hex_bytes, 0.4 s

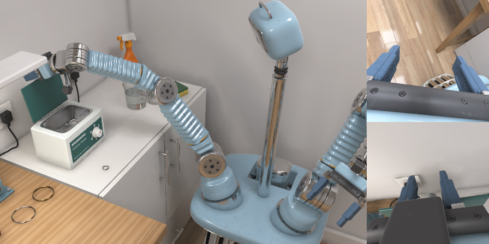R -507 642 1273, -81 44 38, 43 0 90, 41. L 382 807 807, -65 68 -35, -56 -11 82, 94. Camera 921, 0 55 84, 100 0 0

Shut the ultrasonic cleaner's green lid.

7B98028097FF8008009778018018017FF800801000
